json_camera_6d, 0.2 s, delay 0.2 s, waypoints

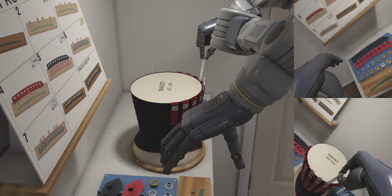R 185 -140 1100, -21 89 39, -97 -16 -16, 0, tips 16 39 124, 17 51 125, 7 45 63, -11 43 56, -22 42 51. L 97 107 576, 5 89 46, 99 2 -15, 96, tips 15 12 123, 21 -106 124, 4 -106 125, -13 -107 122, -28 -104 102. Base. Camera 728, -5 -89 -46
{"right": {"position": [0.185, -0.140, 1.100], "rotation": [0.084, 0.419, -0.904, -0.973, -0.161, -0.165], "gripper": 0.000, "thumb": [0.016, 0.039, 0.124], "index": [0.017, 0.051, 0.125], "middle": [0.007, 0.045, 0.063], "ring": [-0.011, 0.043, 0.056], "little": [-0.022, 0.042, 0.051]}, "left": {"position": [0.097, 0.107, 0.576], "rotation": [0.139, -0.464, 0.875, 0.989, 0.022, -0.146], "gripper": 0.096, "thumb": [0.015, 0.012, 0.123], "index": [0.021, -0.106, 0.124], "middle": [0.004, -0.106, 0.125], "ring": [-0.013, -0.107, 0.122], "little": [-0.028, -0.104, 0.102]}, "base": [0.000, 0.000, 0.000]}

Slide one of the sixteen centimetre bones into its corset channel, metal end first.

{"right": {"position": [0.180, -0.078, 1.128], "rotation": [0.095, 0.426, -0.900, -0.972, -0.156, -0.176], "gripper": 0.000, "thumb": [0.017, 0.047, 0.121], "index": [0.018, 0.043, 0.122], "middle": [0.007, 0.045, 0.063], "ring": [-0.011, 0.043, 0.055], "little": [-0.021, 0.041, 0.052]}, "left": {"position": [0.096, 0.107, 0.576], "rotation": [0.139, -0.464, 0.875, 0.989, 0.023, -0.146], "gripper": 0.096, "thumb": [0.015, 0.012, 0.123], "index": [0.021, -0.106, 0.124], "middle": [0.004, -0.106, 0.125], "ring": [-0.013, -0.107, 0.122], "little": [-0.028, -0.104, 0.102]}, "base": [0.001, 0.000, 0.001]}
